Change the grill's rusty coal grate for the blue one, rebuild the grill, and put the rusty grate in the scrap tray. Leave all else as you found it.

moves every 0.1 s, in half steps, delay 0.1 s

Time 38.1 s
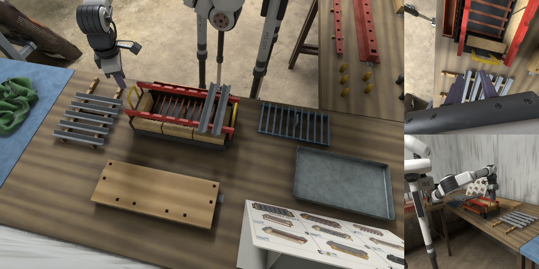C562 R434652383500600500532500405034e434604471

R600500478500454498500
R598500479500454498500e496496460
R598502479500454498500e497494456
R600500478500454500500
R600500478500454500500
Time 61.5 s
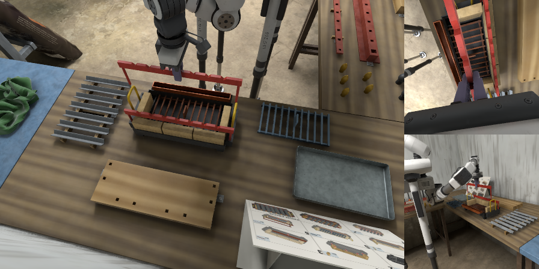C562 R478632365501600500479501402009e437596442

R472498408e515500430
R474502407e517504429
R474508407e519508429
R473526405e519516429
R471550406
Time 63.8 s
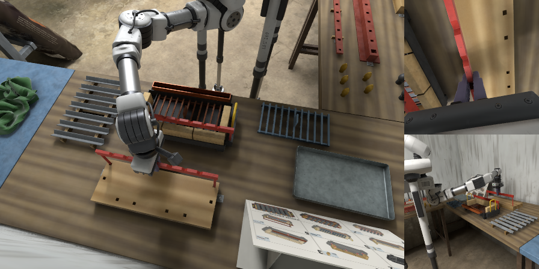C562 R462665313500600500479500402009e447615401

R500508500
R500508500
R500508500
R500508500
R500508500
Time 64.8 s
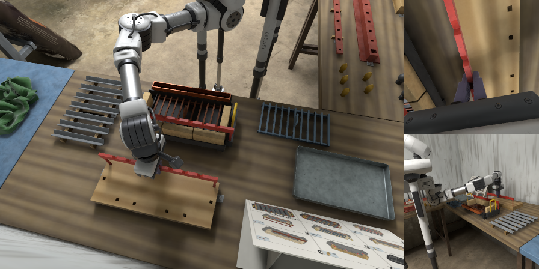C562 R462671313500600500479500402009e446618401

R500508500
R500506500
R500502500
hold
hold
R500502500500500500519
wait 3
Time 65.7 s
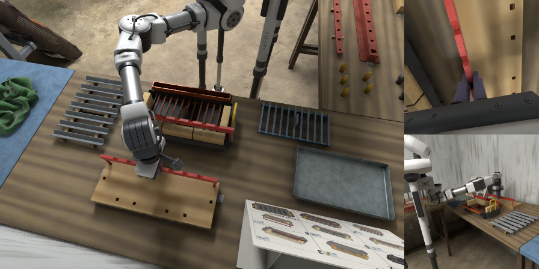C562 R462673313500600500479500402009e446619401

hold
hold
hold
hold
hold
hold
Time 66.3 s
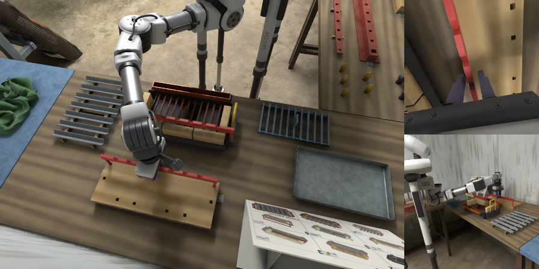C562 R462674313500600500479500402028e446619401

R500492500
R500478500
R500456502500498500500
R504434507500494500500
R508428519500482500500
R511446535500466500500
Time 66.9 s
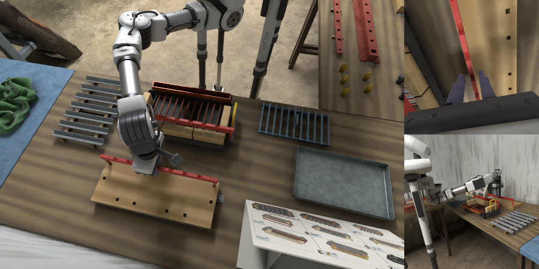C562 R462663314500600500483500402028e446613403

R514470552500450500500
R521490573500438500500
R528498588502432500500
R530502600502430500500
R531502604502430500500
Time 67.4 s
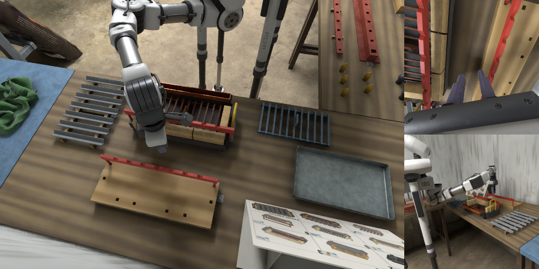C562 R468657332500600500534500406028e438612418

R533502606502430500500
R533504606502430500500
R530512602502430500500
R528528592502432500500e480516565
R523552577502436500500e485510560
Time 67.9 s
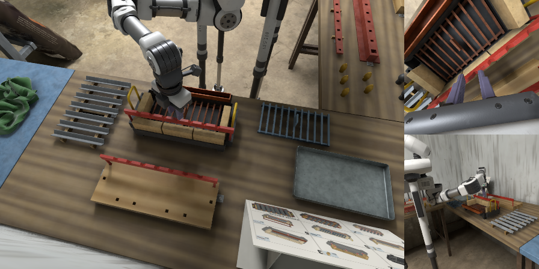C562 R476659359500600499584500445028e430616437

R517568558502446500500e486526543
R511572537502464500500e487540525
R506566519502480500500e490538512
R502552508e495524505
R500538502
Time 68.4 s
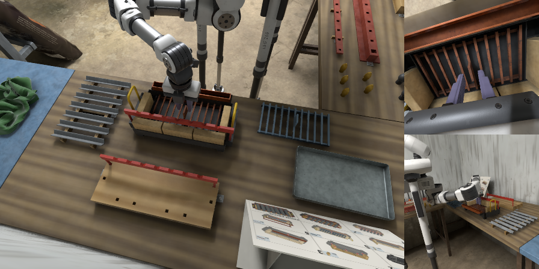C562 R480675371500600500598500479028e428624444

R500524500
R500514498
hold
hold
hold
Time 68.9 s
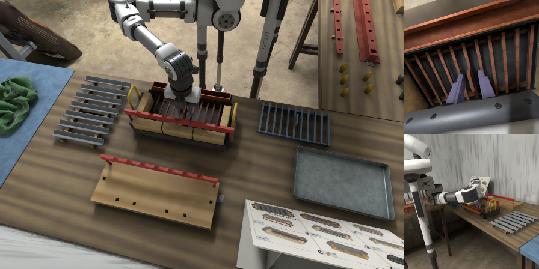C562 R480680371500600500598500478028e427625444

R500500500500500500472
hold
hold
hold
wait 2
R500494500500500500500
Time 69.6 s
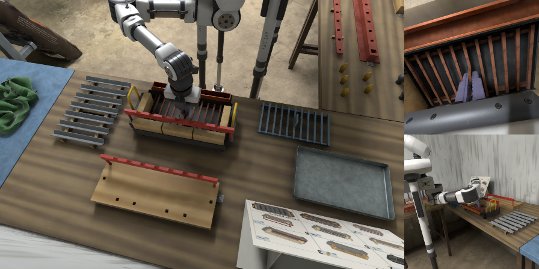C562 R480680371500600500598500479006e427625444

R500480500
R500454500
R500426500
R502404502
R502400502
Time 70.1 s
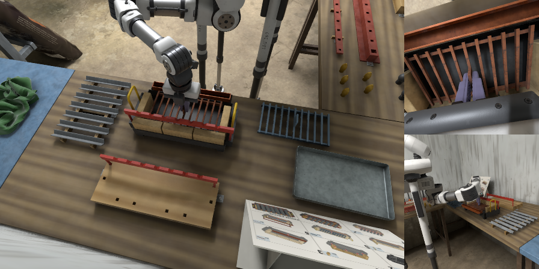C562 R480670371501600500598500479006e429619444

R506402497
R515406493
R536418485
R560442472
R578466462
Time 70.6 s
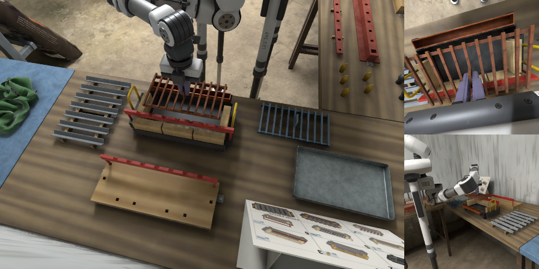C562 R485646368500600500598500479006e433607436

R590484458e536464422
R593494457e541468421
R593496455e547472419
R593496455e551480419
R593494455e549506409
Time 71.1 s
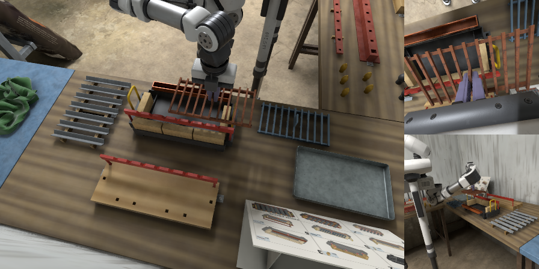C562 R509644357500600501598500478006e445599414

R593496457498502498500e553514408
R593498457e561502419
R593496455e570490429
R593494457e577488434
R593494457
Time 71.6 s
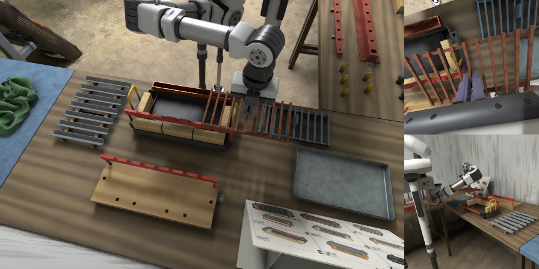C562 R534644345500600500597500477006e462600393

R593494455e580516431
R593494455500502500500e585524432
R593496457
R592496458
R591498456
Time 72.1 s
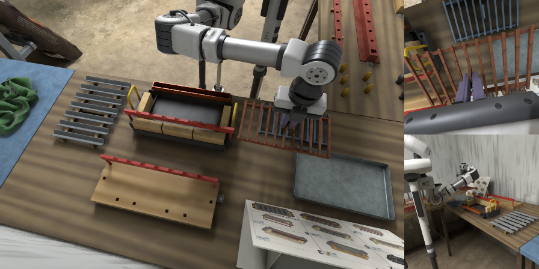C562 R559644333500600501597500477006e486603377

R593512455
R593534455498502498500
R591556456
R591572454
R591578456
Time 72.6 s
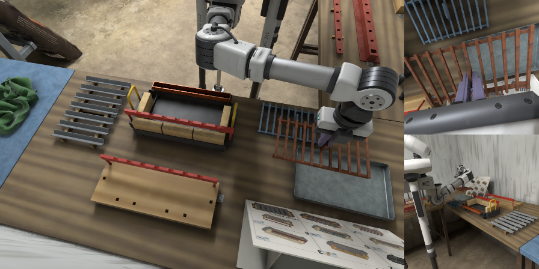C562 R584654321500600500597500476006e511610368

R591572456e610540491
R584560459e610534501
R569544466e597534505
R546532477e569526507
R522518486e536512505
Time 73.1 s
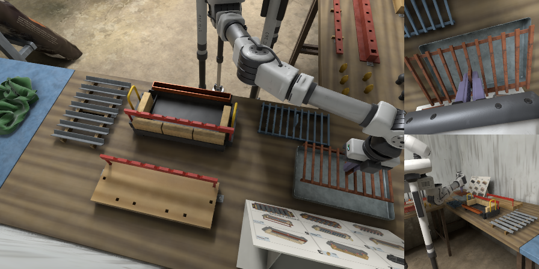C562 R606671311500600500597500476006e537620368

R505508493
R500498498
hold
hold
hold
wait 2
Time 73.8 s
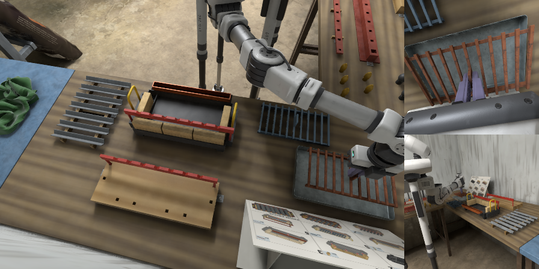C562 R607674309500600500597500476006e539621368

R498492500
hold
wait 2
R498506502
R496520503
R496532501
